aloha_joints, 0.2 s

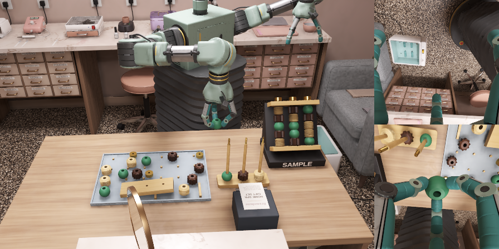R joints 115 52 -105 93 -113 116 -29, 501 -333 237, -1 0 -100, -87 -50 1, 27, tips 0 -21 145, 19 12 145, -19 11 145. L joints 120 58 -81 118 -115 145 -80, 351 285 340, 0 0 -100, 0 -100 0, 142, tips 0 82 147, 71 -41 147, -71 -41 147. Torso joints 323. Base. Camera 1208 -1007 859, -66 52 -54, 62 78 -2
[2.098, 1.011, -1.415, 2.063, -2.014, 2.527, -1.393, 1.00, 0.000, 0.082, 0.147, 0.071, -0.041, 0.147, -0.071, -0.041, 0.147, 2.015, 0.909, -1.838, 1.622, -1.965, 2.023, -0.512, 0.19, 0.000, -0.021, 0.145, 0.019, 0.012, 0.145, -0.019, 0.011, 0.145, 0.323, 0.000, 0.000, 0.000]

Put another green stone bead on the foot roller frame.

[2.098, 1.012, -1.414, 2.064, -2.013, 2.526, -1.393, 1.00, 0.000, 0.082, 0.147, 0.071, -0.041, 0.147, -0.071, -0.041, 0.147, 1.978, 0.739, -1.820, 1.416, -1.955, 2.022, -0.470, 0.09, 0.000, 0.007, 0.129, -0.014, -0.008, 0.120, 0.015, -0.008, 0.120, 0.323, 0.000, 0.000, 0.000]
